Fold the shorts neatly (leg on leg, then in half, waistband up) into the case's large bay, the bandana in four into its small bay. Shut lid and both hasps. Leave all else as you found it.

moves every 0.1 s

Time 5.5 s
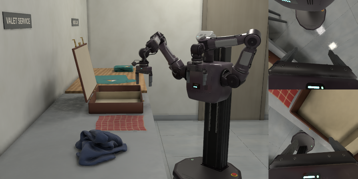C512 R516604762500600500430500571110e545528833 L598594726500600500570500429110e676522705

R501499500 L501500500
R501498500 L501499500
R501496501e499497498 L501496501e499496500
R501492501e499493499 L502492501e499492500
R502489500e499489499 L502489500e499489499
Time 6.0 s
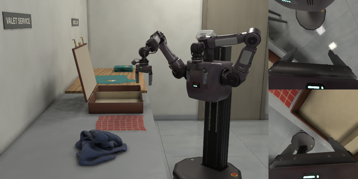C512 R516601762500600500430500571110e545527833 L598592726500600500570500429110e676520706

R502486500e499486498 L501486500e499486499
R501482500e499482498 L501483500e498482499
R501479501e500480498 L501480500e499480500
R501476501e501479498 L501477501e500479502
R501474500e502478497 L501474501e500478504
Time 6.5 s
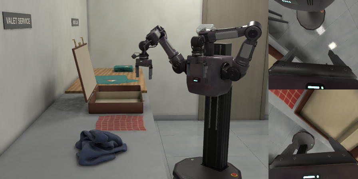C512 R516590762500600500430500571110e545517833 L598581726500600500570500429110e676511706

R501477500e501479497 L501476500e499479501
R501479500e500480498 L501479500e499480500
R501480500e499480498 L501480500e499480500
R501479500e499480498 L501480500e499480499
R502479501e499480499 L502479501e499480500
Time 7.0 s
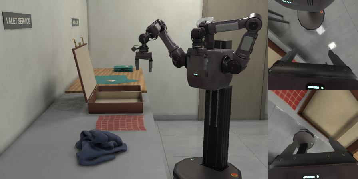C512 R516578762500600500430500571110e546505833 L598569726500600500570500429110e676499706

R502480501e499480499 L502480501e499480499
R501480501e499480498 L501480500e499480499
R501479500e500479498 L501479500e499479501
R501479500e500479498 L501479500e499480500
R501478500e500479498 L502479501e499479500
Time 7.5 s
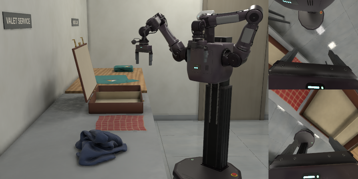C512 R516567762500600500430500571110e546494833 L598558726500600500570500429110e676488706

R501479500e499480498 L502480501e498480499
R502480501e499480498 L501480500e498480499
R502479501e499480498 L501479500e499479501
R501479500e499480498 L501479500e499479500
R501480500e499480498 L502480501e498480499
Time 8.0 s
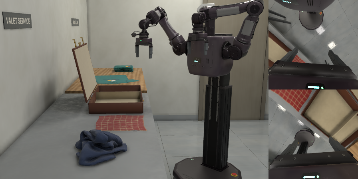C512 R516555762500600500430500571110e546483833 L598546726500600500570500429110e676476707

R501480500e499480498 L502481501e498480499
R501479500e500480498 L501479500e499480500
R502479501e500480498 L501479500e499480500
R502478501e500480498 L501479500e499480501
R502479500e499480498 L502480500e498480500
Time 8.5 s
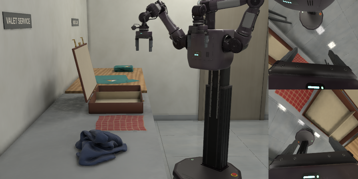C512 R516544762500600500430500571110e546471833 L598535726500600500570500429110e677465707

R501480500e499480498 L502480501e498480499
R501480500e500480498 L501480501e499480500
R501480501e499480498 L501481500e498480499
R502479501e499480498 L502479500e498480499
R502478500e500479498 L502478500e499479501
